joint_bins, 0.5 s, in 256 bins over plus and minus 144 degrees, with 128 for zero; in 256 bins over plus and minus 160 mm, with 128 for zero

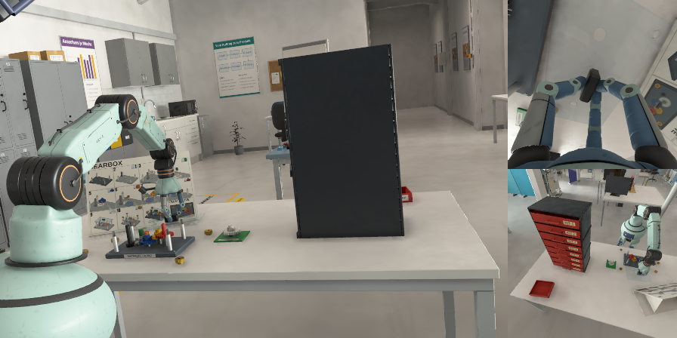R joints -28 54 58 -6 59 7, 548 313 59, -1 0 -100, 91 41 -1, 9, tips 0 -18 146, 7 7 143, -3 8 141. Torso joints 205. Base. Camera -524 -1008 472, 75 64 -16, 63 -77 -12

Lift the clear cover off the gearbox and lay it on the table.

128 131 127 128 126 128 41 128 129 127 130 127 129 127 127 128 128 128 128 128
